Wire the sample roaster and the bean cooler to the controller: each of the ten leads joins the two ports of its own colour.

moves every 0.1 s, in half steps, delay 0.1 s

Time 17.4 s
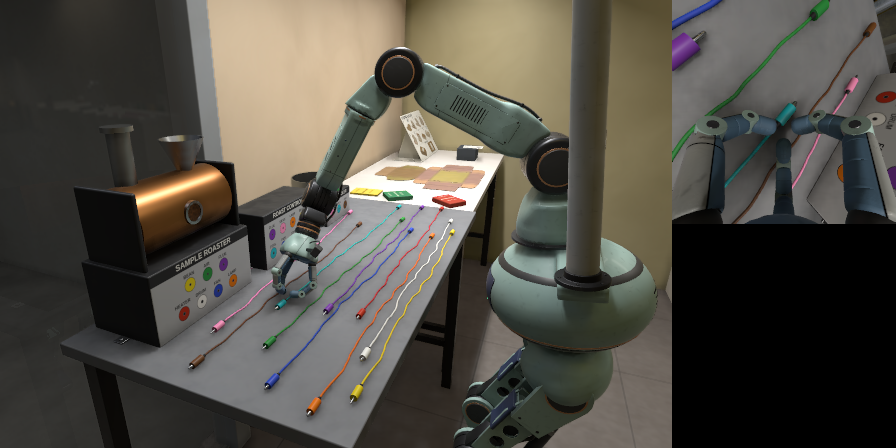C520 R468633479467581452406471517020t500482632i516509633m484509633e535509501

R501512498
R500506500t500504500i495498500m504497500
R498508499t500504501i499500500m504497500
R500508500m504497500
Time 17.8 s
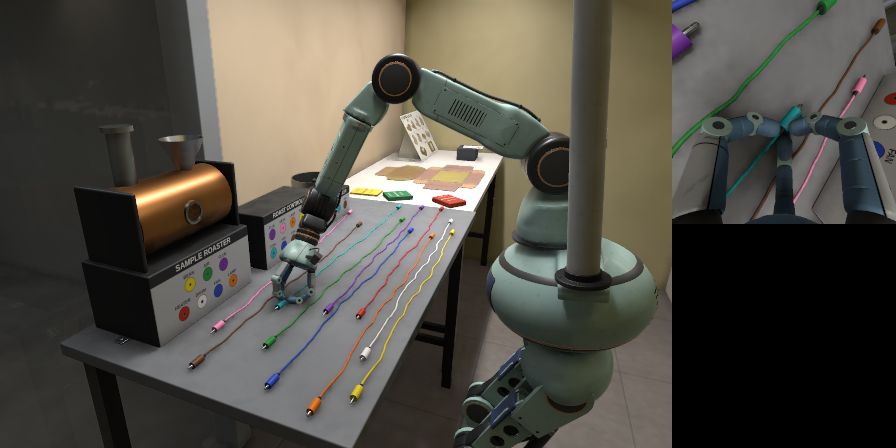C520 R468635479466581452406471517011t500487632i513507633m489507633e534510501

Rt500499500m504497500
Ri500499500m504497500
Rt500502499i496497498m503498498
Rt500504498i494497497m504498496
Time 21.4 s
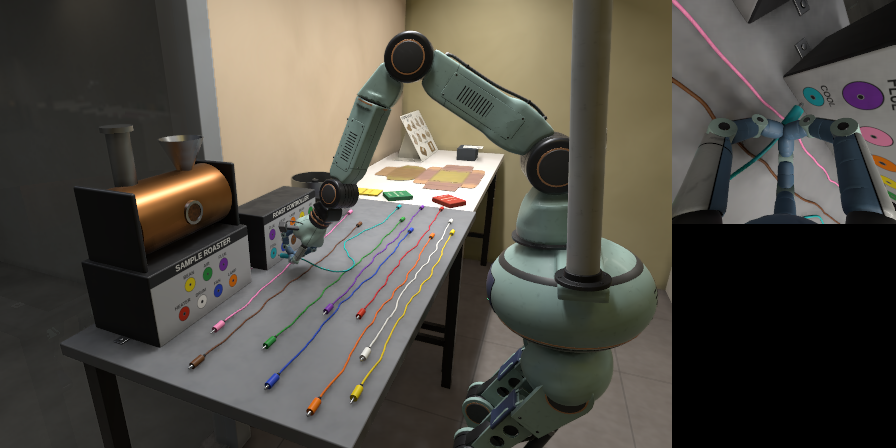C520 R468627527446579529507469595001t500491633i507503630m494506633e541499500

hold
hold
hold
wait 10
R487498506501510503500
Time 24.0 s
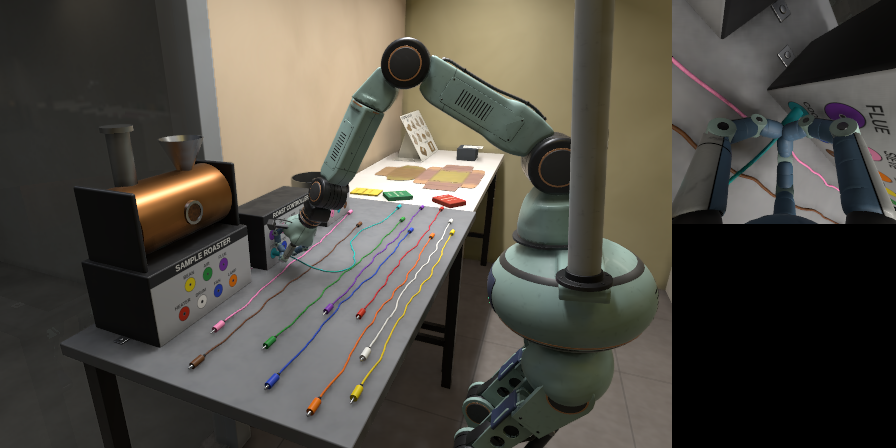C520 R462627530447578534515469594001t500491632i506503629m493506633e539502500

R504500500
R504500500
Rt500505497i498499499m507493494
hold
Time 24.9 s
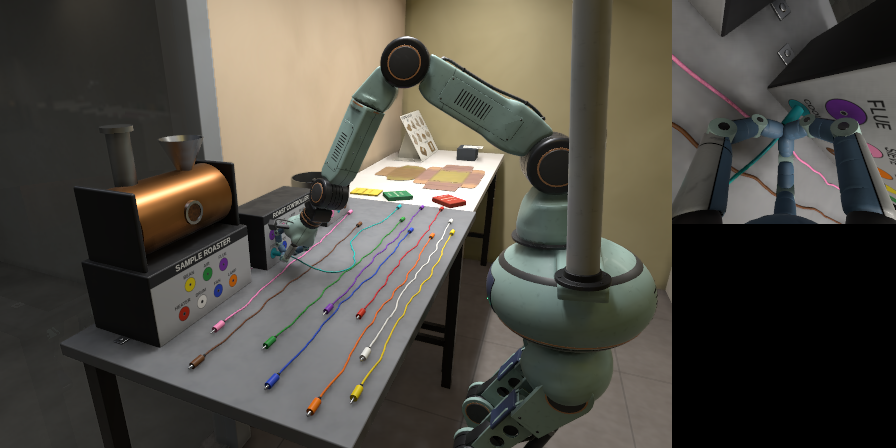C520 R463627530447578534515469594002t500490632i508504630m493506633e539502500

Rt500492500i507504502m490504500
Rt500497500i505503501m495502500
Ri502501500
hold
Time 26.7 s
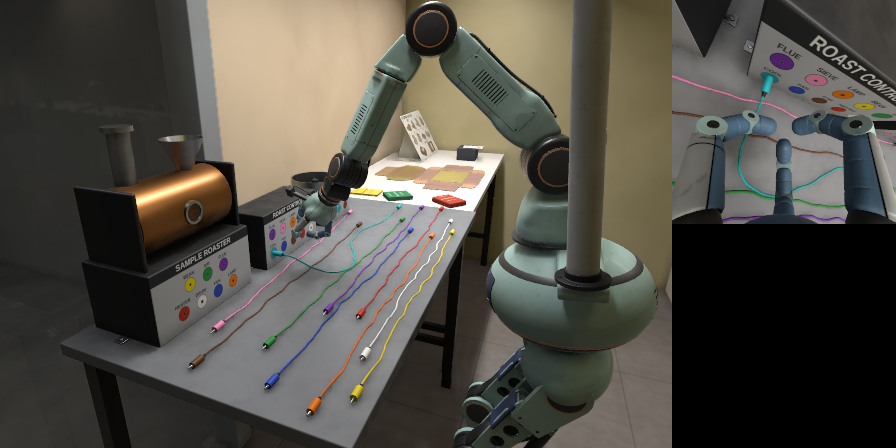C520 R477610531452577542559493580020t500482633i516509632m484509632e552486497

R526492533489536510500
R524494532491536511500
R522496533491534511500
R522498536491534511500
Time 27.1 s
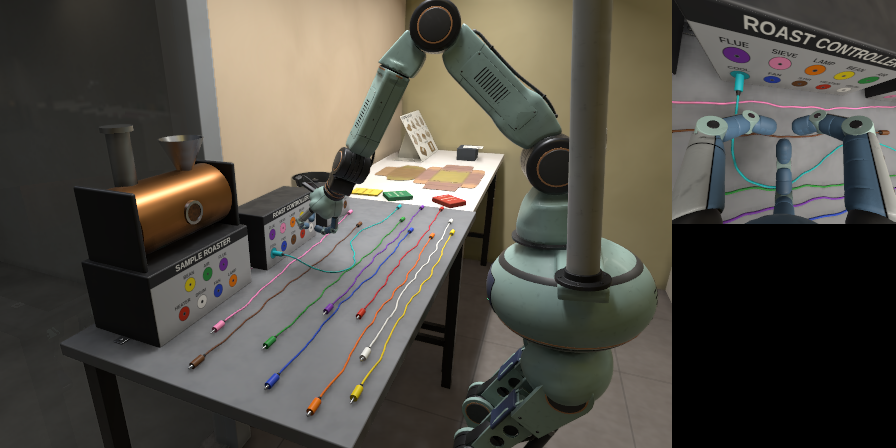C520 R482608538457577547576503565020t500482633i516509632m484509632e553484498

R522498536492534512500
R521498535492536512500
R521500535492536512500
R521502535492536512500
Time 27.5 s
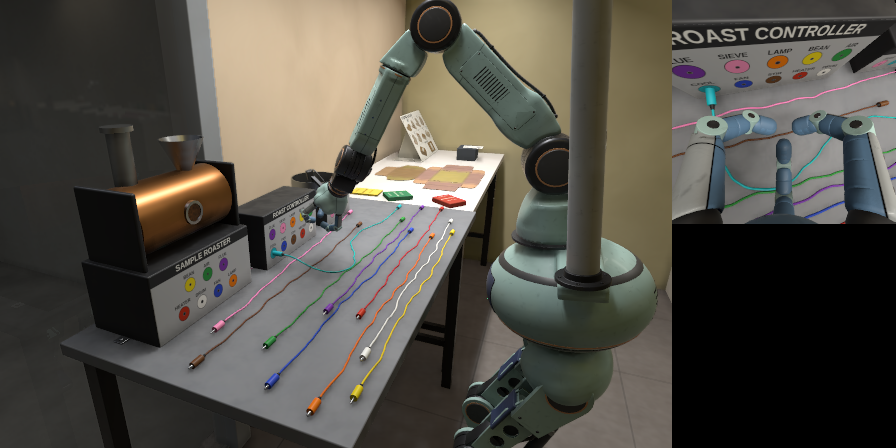C520 R488607546464577553591515539020t500482633i516509632m484509632e554485501

R519502534492534512500
R518502535492534512500
R517502537494534513500
R518504535494536513500
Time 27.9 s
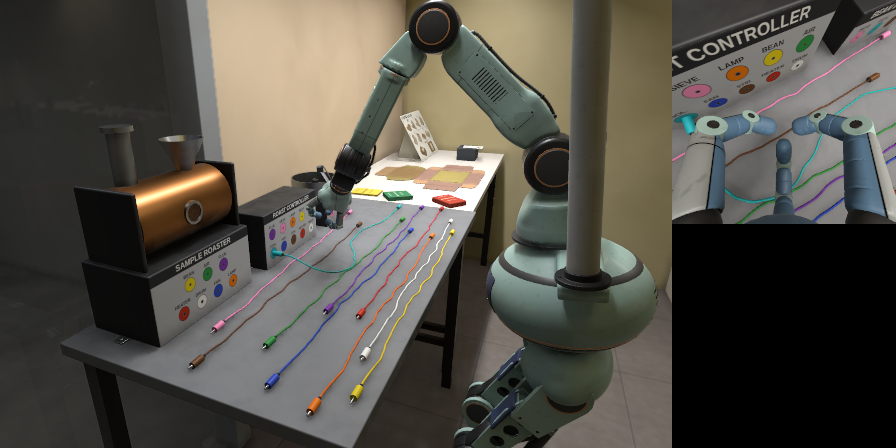C520 R492608554471577557596526514020t500482633i516509632m484509632e554485503

R518504535494536513500
R518504535496534514500
R518504535496534514500
R518506535496534514500
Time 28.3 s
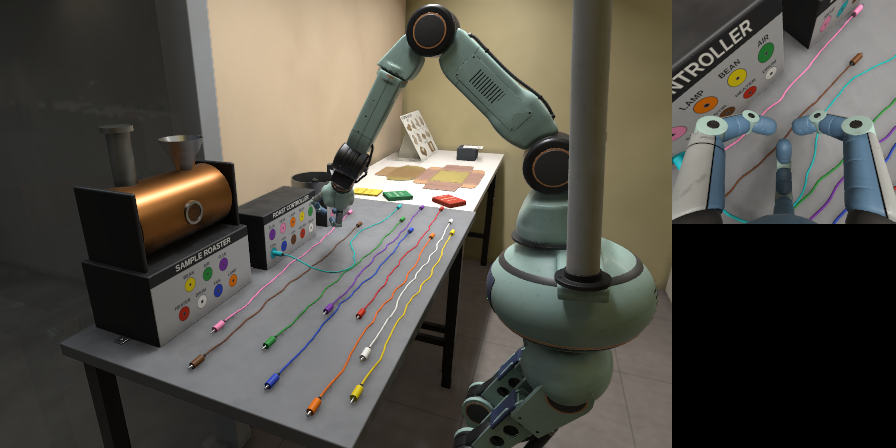C520 R496609562479577561593535488020t500482633i516509632m484509632e554487506

R516506534496534514500
R516506534496534514500
R517506537496536514500
R515506536497534515500
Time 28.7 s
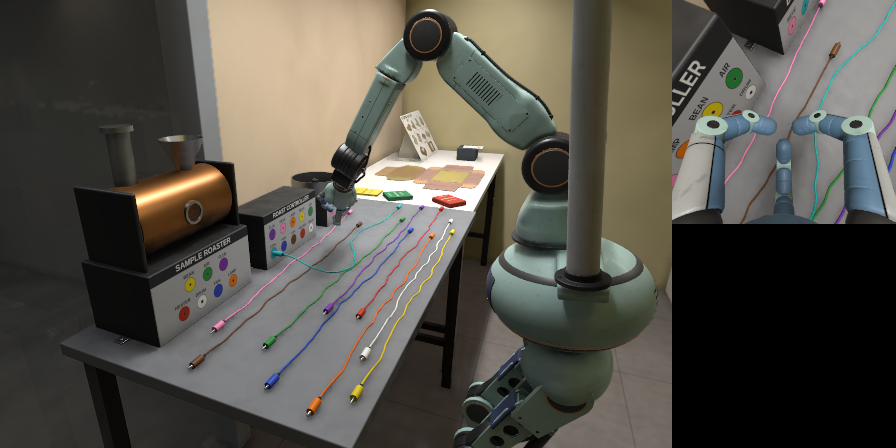C520 R500610570487577562582544463020t500482633i516509632m484509632e553489510

R516508534497534515500
R516508534497534515500
R516506534497534515500
R515506536497534515500
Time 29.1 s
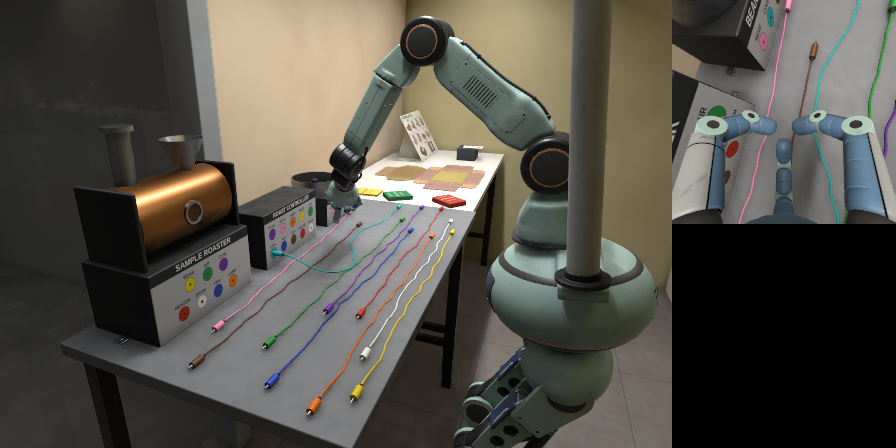C520 R504612577494577563564551443020t500482633i516509632m484509632e552492514

R515510536497534515500
R515510536499534513500
R516510534500534514500
R516510534499534516500
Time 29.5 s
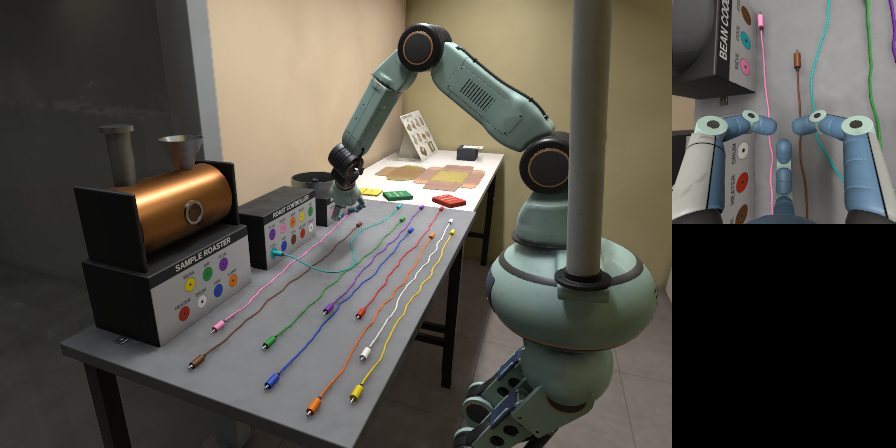C520 R507614585502578562542556428020t500482633i516509632m484509632e551496518

R514510533499534516500
R514512533500534514500
R515514536500534514500
R513514535499534516500
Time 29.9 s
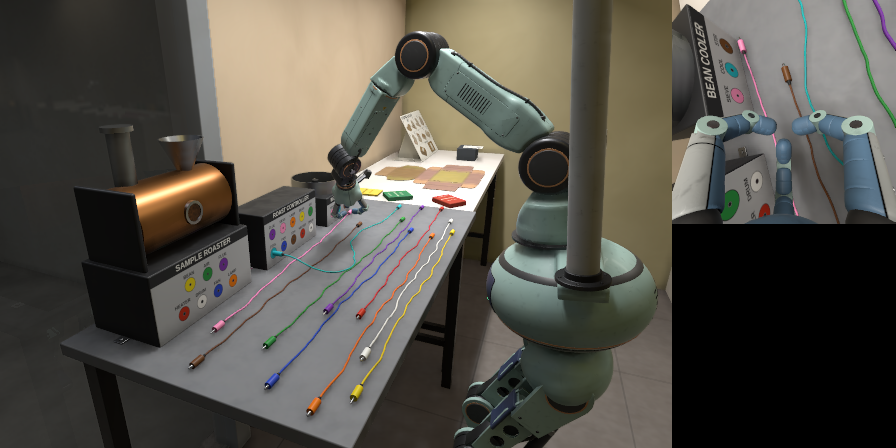C520 R511616592509579561515559421020t500482633i516509632m484509632e551500523

R513516532499534516500
R513518532502532516500
R512520526501528513500
R507516519501522510500
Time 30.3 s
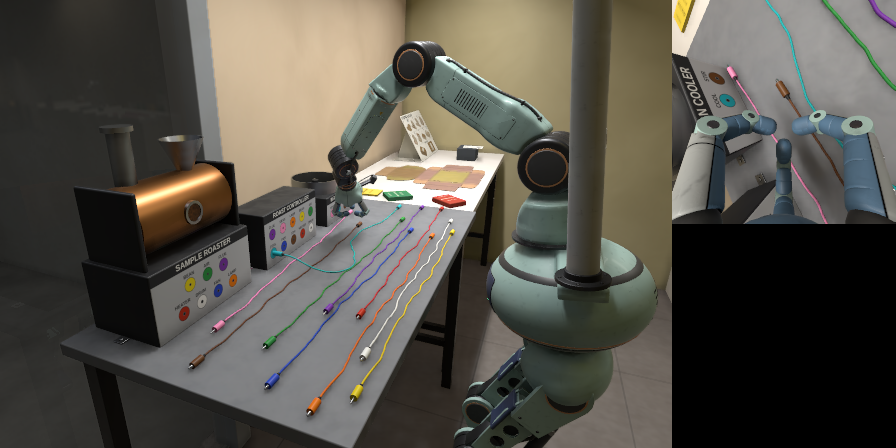C520 R514620599514580558488560421020t500482633i516509632m484509632e550504527

R504512512500514507500
R501508506500508504500
R501504503
R500500500500502500500
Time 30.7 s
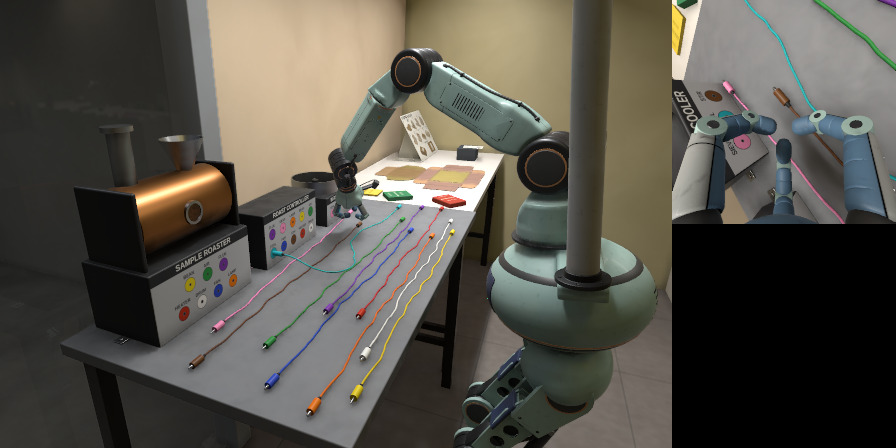C520 R515623601516581556478559422020t500482633i516509632m484509632e550506529

R500500500
hold
hold
hold
R509522520
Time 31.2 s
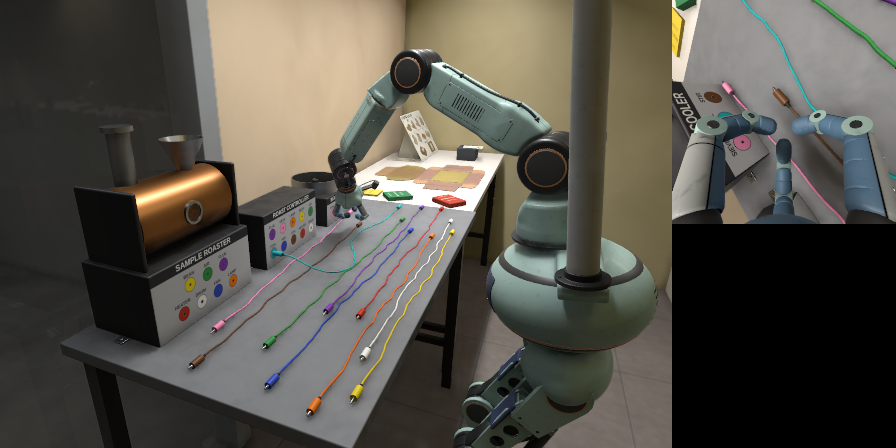C520 R515623601516581556477559422020t500482633i516509632m484509632e550507529

R517546540500502500500
R517554540
R512544526
R506532513
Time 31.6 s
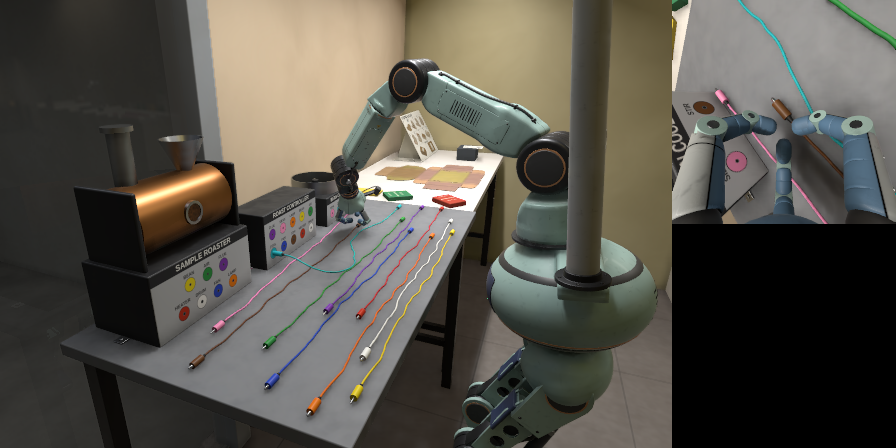C520 R517631608517581556477558422020t500482633i516509632m484509632e549515535

R502522504t500505500i496498500m504498500
R499514502
Rt500505500i496498501m504498500
R500508500t500499500i496499501m504498500
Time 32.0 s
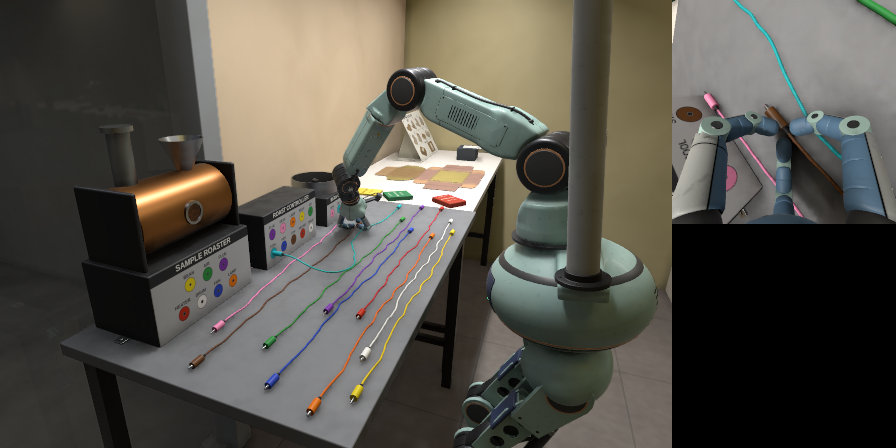C520 R518635609517581556477559423013t500486633i513507632m487507632e549517536

Ri496499501m504498500
Ri496498500m504498500
Ri496499500m504498500
Ri500501500m504498500
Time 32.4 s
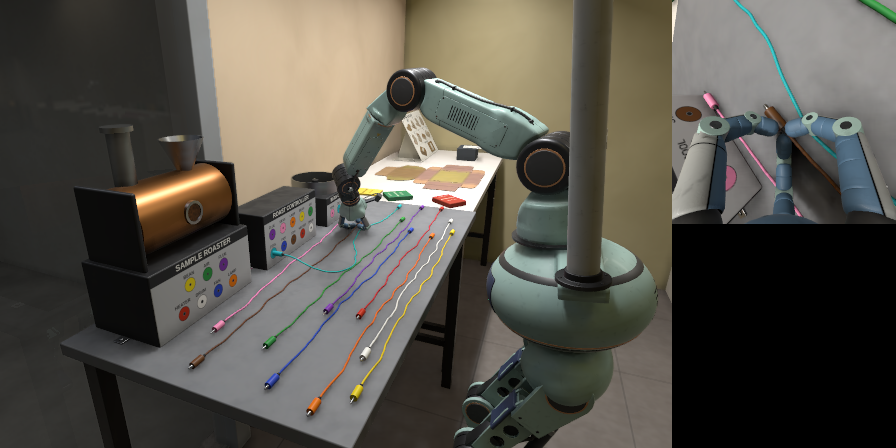C520 R518635609517581556477559423009t500484632i510504633m491505633e549517536

Rt500502499i497500498m502499498
R501502503t500504498i494499497m505498496
R500486500
R499464494501496503500
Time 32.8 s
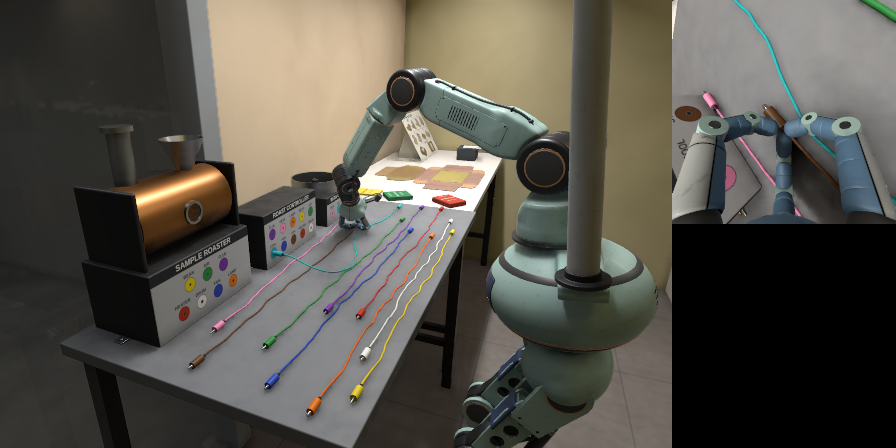C520 R518635609517581556477559422006t500486631i509504632m492504632e549517535

R497446486492488505500t500502499i494498496m505497496
R496440476483478504500t500503500i493497496m506497496
R493444467481472504500t500503499i492497495m507497495
R488452459482468505500m508497495
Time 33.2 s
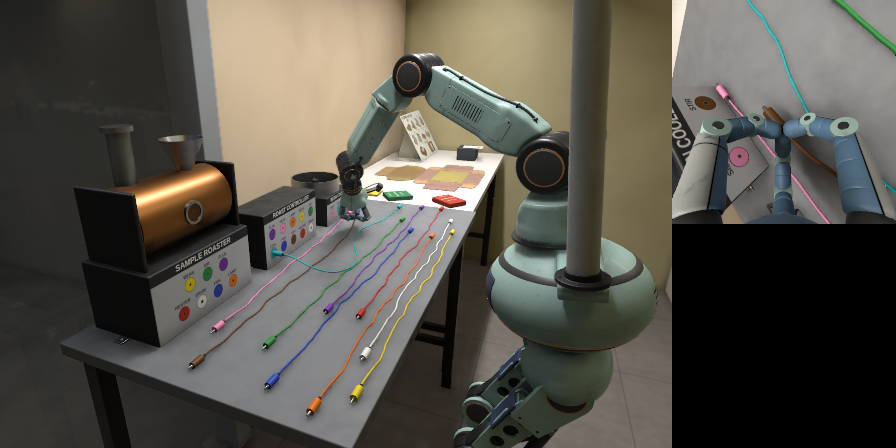C520 R517624605509585551485552416003t500489630i509503632m491503632e555504532

R485460453485466505500t500502499i491497494m509497494
R486468448486466503500t500503499i490497494m510497494
R484474444488464504500
R482480443492464505500i490497493m511497493
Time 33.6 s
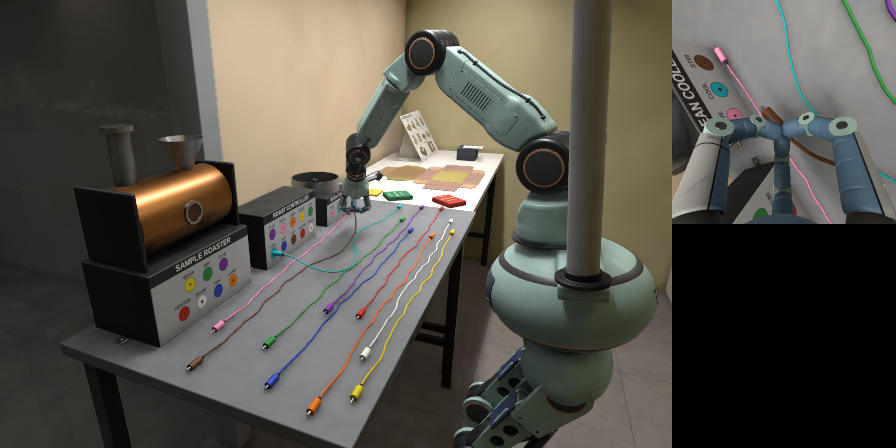C520 R513616594494591542505542410001t500491630i508502632m492502632e560493527

R480486439495464504500t500503499i489497493
R481492438497464505500
R478496438500462504500i490497494m510497494
R478498438502462504500i489496493m511496493
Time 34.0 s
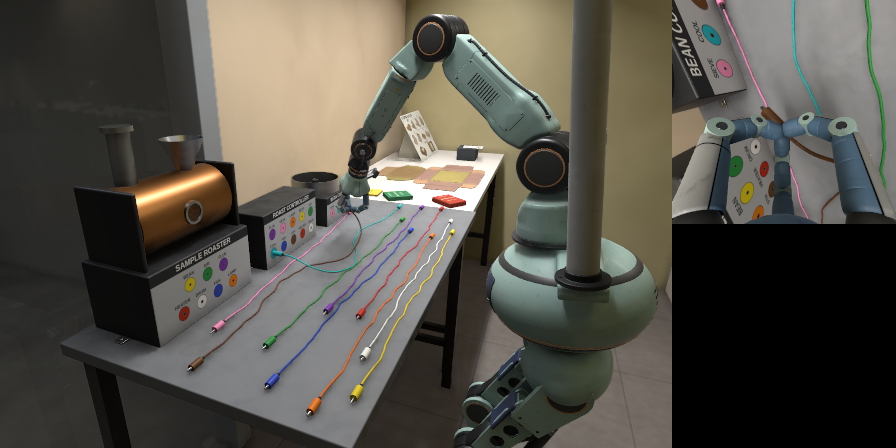C520 R509613581480591536528540413001t500491630i508502633m492502633e562487521

R476502437502462504500t500502499i490497494m510497494
R473506438502462504500t500503499i489497493m511496493
R471510441504464505500t500504498i488496492m512496492
R468514439504464505500t500502499i491498494m509498494
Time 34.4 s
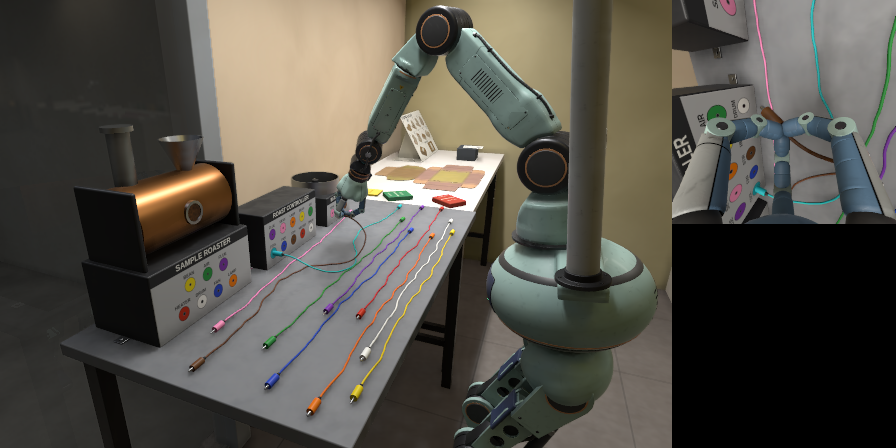C520 R503613568468590530551543425001t500491631i508502633m492502633e562485517

R466518442506464506500t500503498i490497493m510497493
R464522446507464507500t500502499i490497494m510497494
R458528454509466508500
R453532463509464508500i491498494
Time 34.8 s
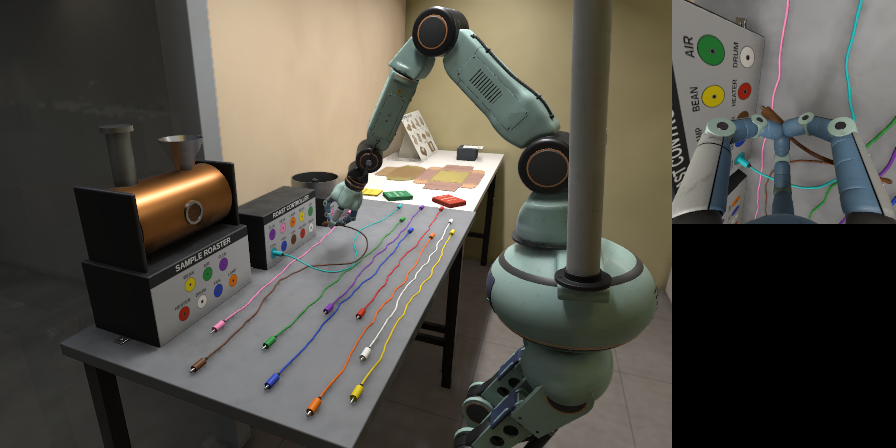C520 R496616557458587525565548441001t500491631i508502633m492502633e559487516

R449538476512466508500
R447538487515470510500t500503498i489497493m511497493
R458530499515478510500t500504498i489497492m511496492
R470520507513484509500t500505497i488496491m512496491
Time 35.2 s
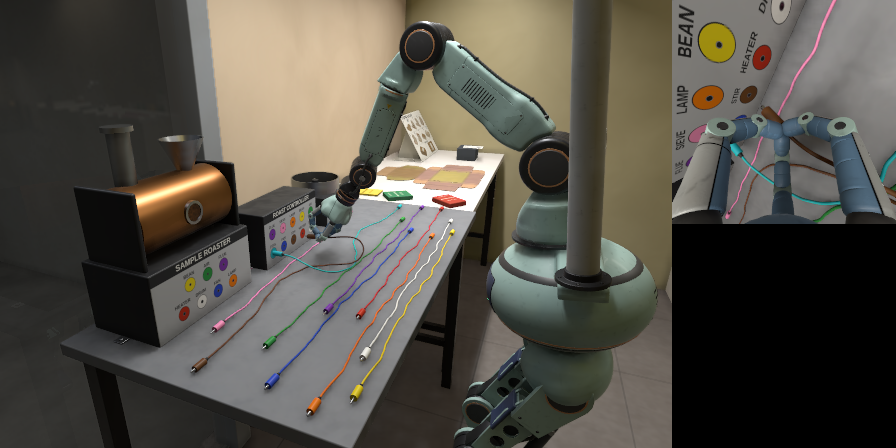C520 R484625551446582521574557465001t500491631i508502634m492502634e551496517

R483510508508492505500t500504498i489497493m511496493
R491504503t500502499i490497494m510497494
R494500501
Rt500503498
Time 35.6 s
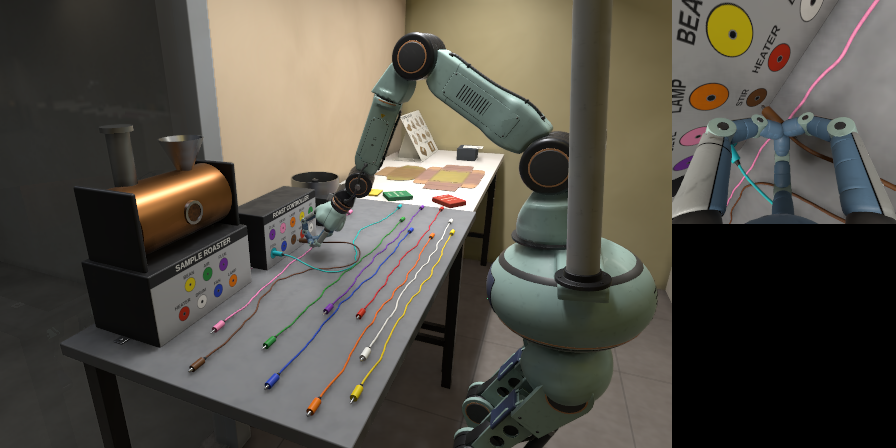C520 R480627552443579522574561472001t500491631i508502634m492502634e549499518

hold
hold
hold
hold
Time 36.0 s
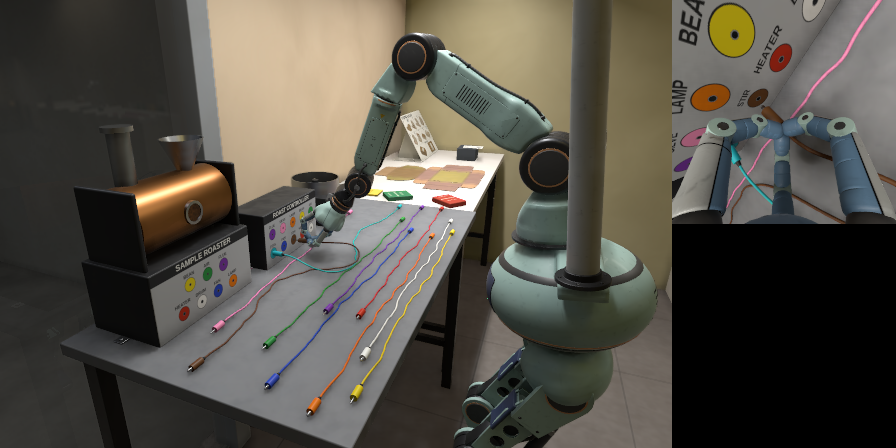C520 R480627553443579522574561472001t500491631i508502634m492502634e549499518

hold
R494502506501506506500
R488504511501510510500
R485504512
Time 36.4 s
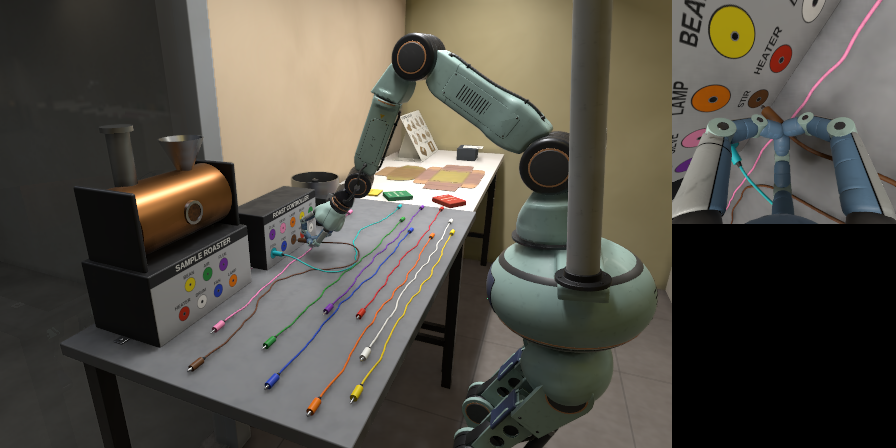C520 R479627553441577524571563470001t500491631i508502634m492502634e548500519

R486500507
R484500506
R480498509i489497493m511496493
R479500510t500504498i489496492m511496492
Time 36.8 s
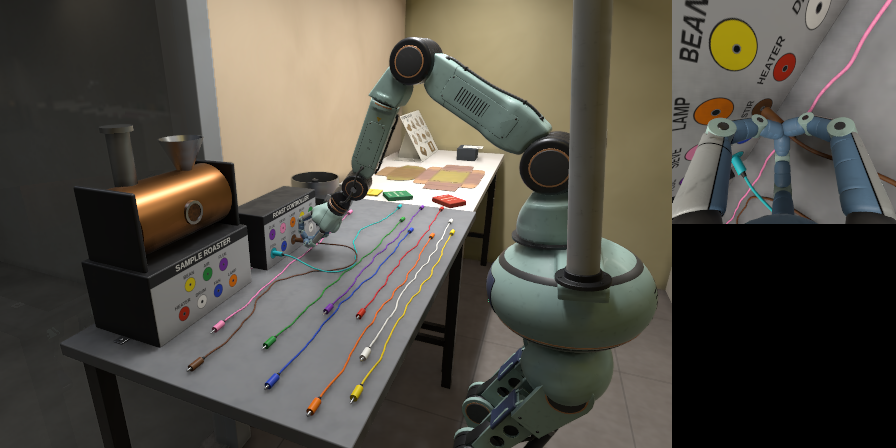C520 R477627555440577524570564469001t500491631i508502634m492502634e547501519

R477498509t500504497i488495491m512495491
R478498508502502501500i487494491m513494491
hold
R492500505
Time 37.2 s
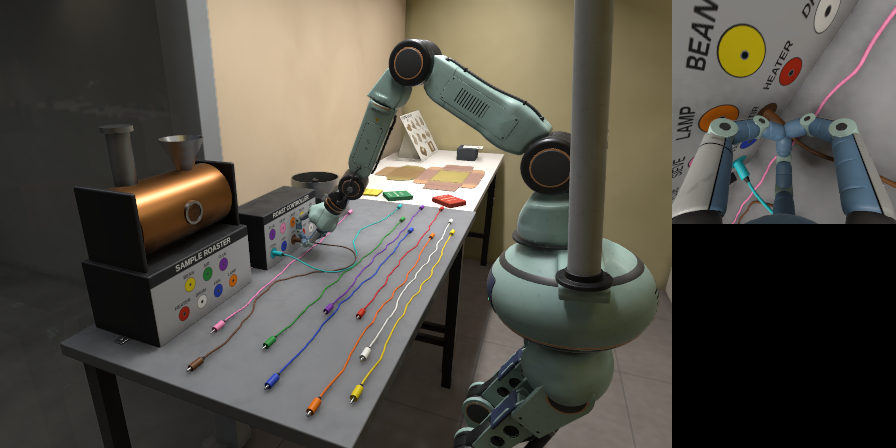C520 R475627555441577525570564469001t500493630i508505634m492505634e547502519

R503500502
R507500500499500502500
R506500499
R506500499
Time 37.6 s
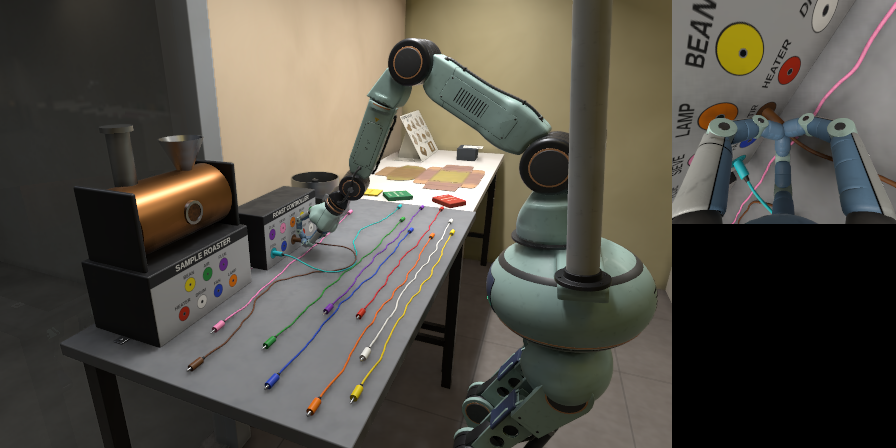C520 R475627555440576525569565468000t500492631i508502634m492502634e547501519

hold
Ri488496491m512496491
Rt500505497m513495490
Rm513495491
Rt500502498i492498493m508498493
Rt500495501i501503497m499503497
Rt500491501i507507498m493507498
Ri508508499m492507499
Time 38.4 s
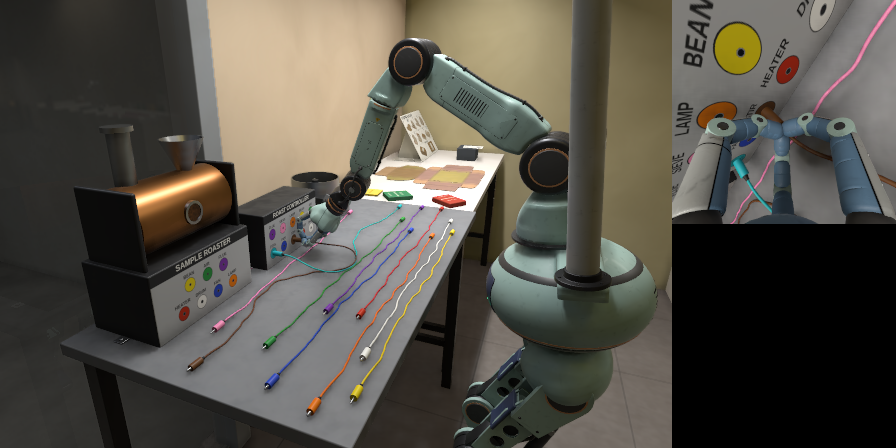C520 R476627555440576525569565468003t500489631i508503632m491503633e547501519

Rt500495501i508506501m493506501
Ri504502501m497502501
Ri501500500
hold
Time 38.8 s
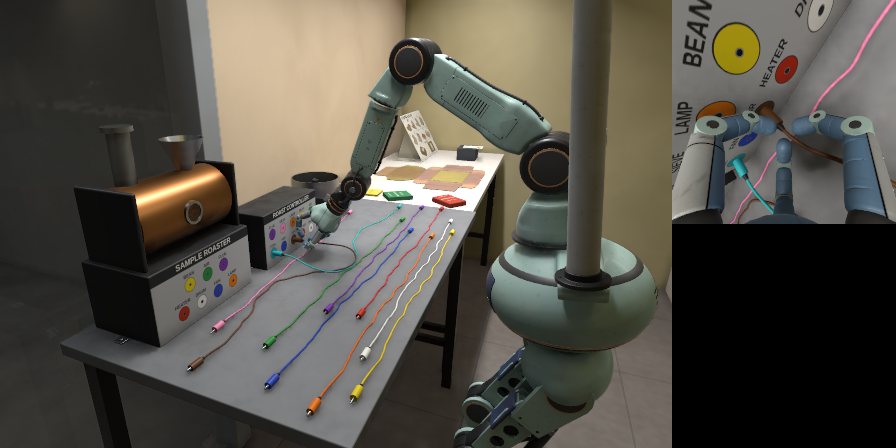C520 R476627555440576525569565468020t500482633i516509632m484509633e547501519

hold
R501496498
R512484493
R525468490498500499500t500494500i505503500m495503500
R541446491496506500500t500485502i515509505m485509504
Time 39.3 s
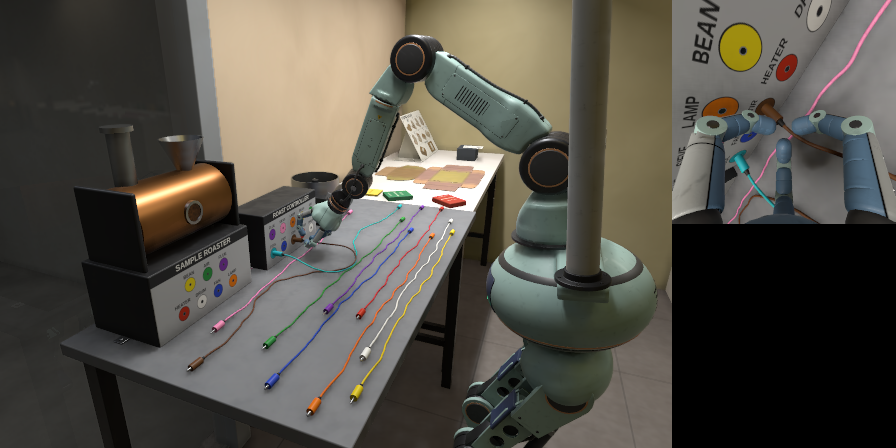C520 R478625554440576525569565468021t500482633i516509632m484509633e548500518

R555434500488510500500t500484507i518510510m482510509
R559436526486514500500t500485508
R560448558487518499500t500491506i507504504
R553466577489522498500
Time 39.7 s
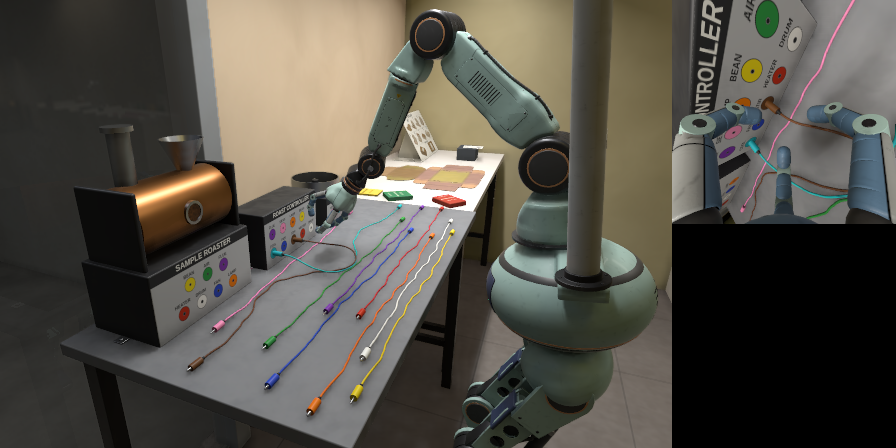C520 R491611559443579524566561456062t500461641i534519642m466519642e561486517

R547478590492526495500
R542490594494526494500
R537496598499528494500
R536500599502528494500
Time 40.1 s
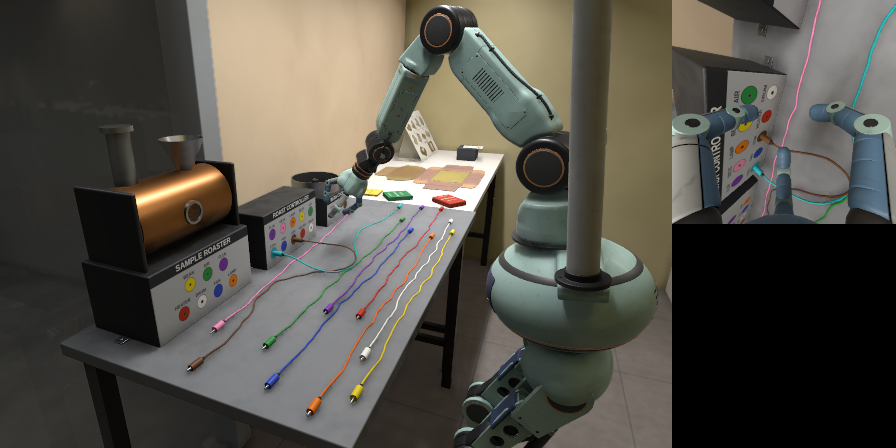C520 R500608580451581531557557441064t500460642i535520642m466519642e566486523

R533502600504528493500
R531504600504530493500
R531508600504532493500
R528510601506532494500
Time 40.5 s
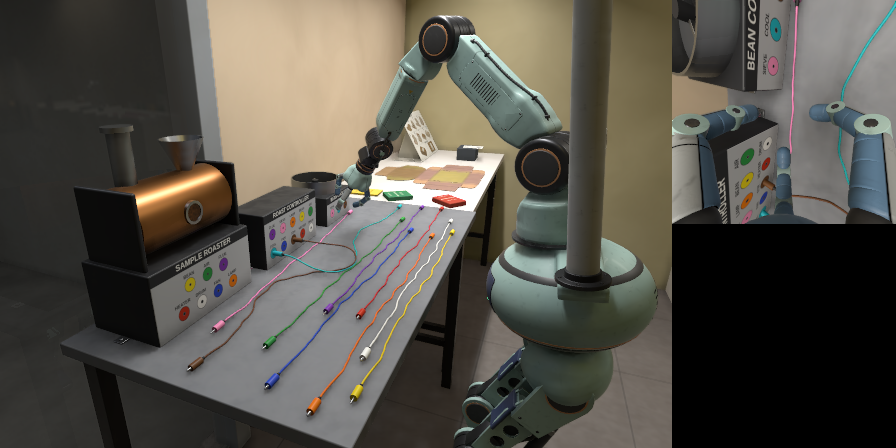C520 R508610601463582543546556431064t500460642i535520642m466519642e566491530

R525512602506530494500
R525516602509532494500
R522518600510532495500
R518520590512530496500
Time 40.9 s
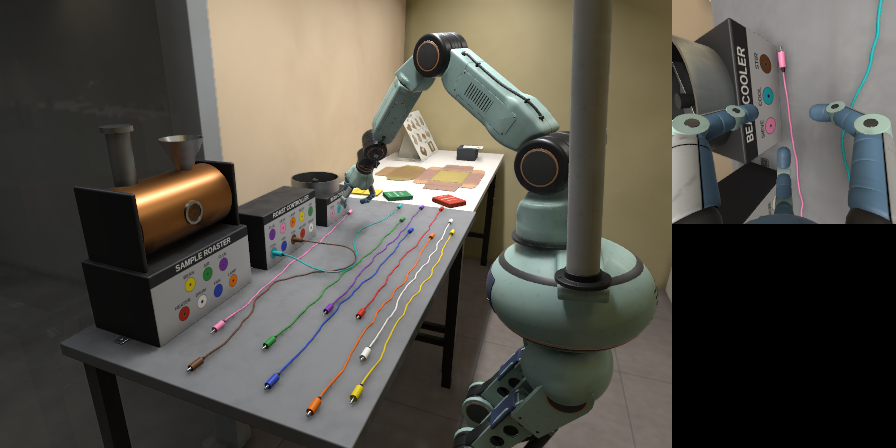C520 R514614623478581554532559426064t500460642i535520642m466519642e564500539

R514520571513524499500
R509520553513518499500
R503522543514516500500
R501520532513510501500
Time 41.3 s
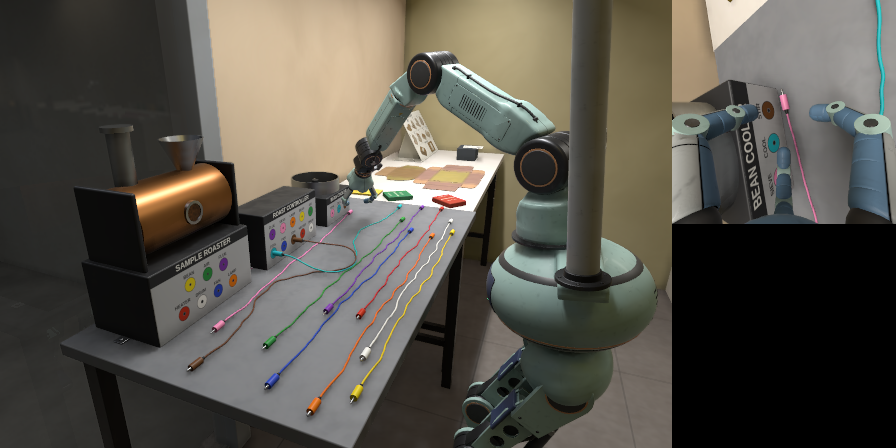C520 R517618636488576564521565427064t500460642i535520642m466519642e562510544

R500516519511506502500
R501510510
R498506503502502501500
hold
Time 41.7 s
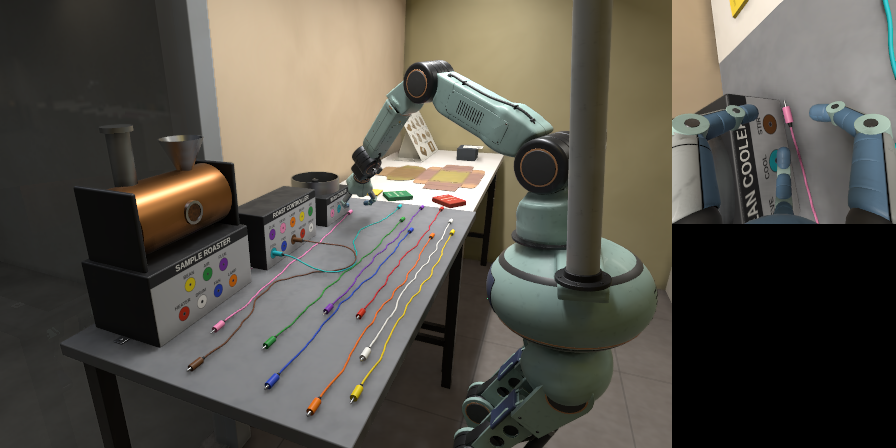C520 R517620639489572568518569430064t500460642i535520642m466519642e561514545

hold
hold
R499510521
R498520539
R498530544
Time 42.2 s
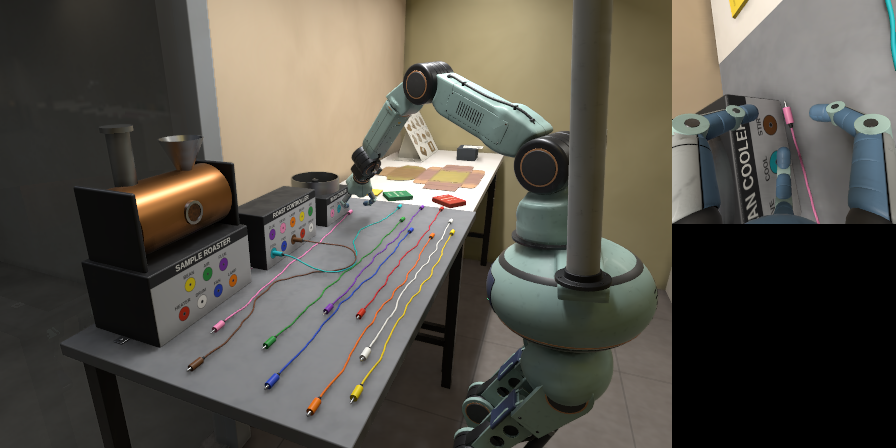C520 R517622642489572568518569430064t500460642i535520642m466519642e561518548

R496532536
R498534522
R499532509
R499522502
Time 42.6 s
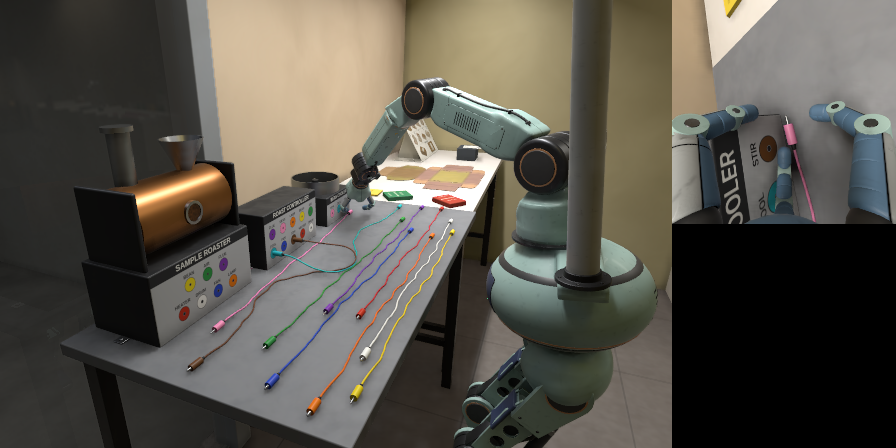C520 R517628648489573568518569430063t500460642i535520642m467520642e561525551

R499512502
R503506499m497501501
R510502495
R525500487m497500500
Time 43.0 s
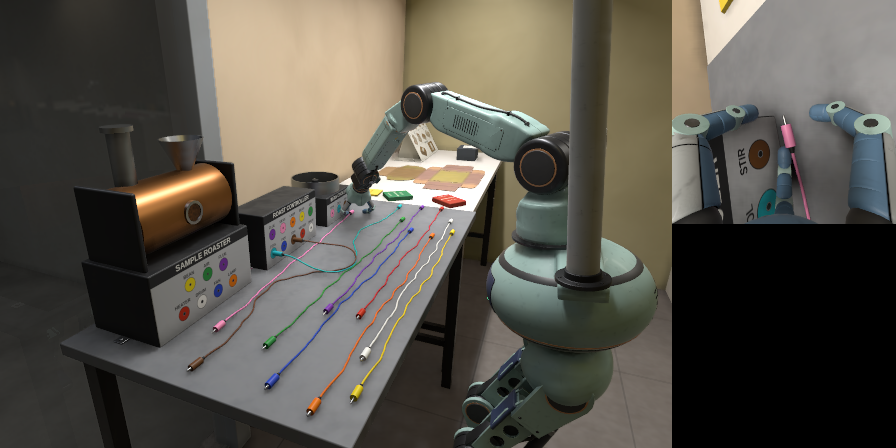C520 R517631648489572568518569430064t500460642i535520642m466520642e561526551

R538502482
R542502479m499501500
R538498482500502500500m501501500
R520482487497510501500
